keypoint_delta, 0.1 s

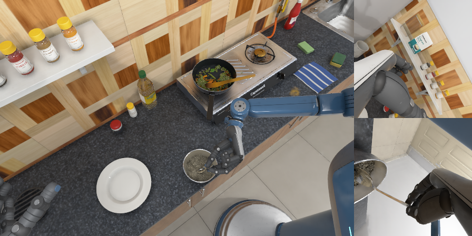R 94 914 303, -83 13 -55, 56 32 -77, 0, tips 21 56 176, 33 73 178, 8 75 178, -14 62 79, -31 60 72. L -344 447 110, 15 0 99, 97 -19 -15, 136, tips 21 15 175, 30 -148 177, 6 -149 178, -18 -150 173, -40 -147 146. Camera 1123, -4 86 51, 100 5 0

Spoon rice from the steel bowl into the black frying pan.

R498504503500500500500501500t503525490i496483493m499492496r500500500l501500500 L500500500
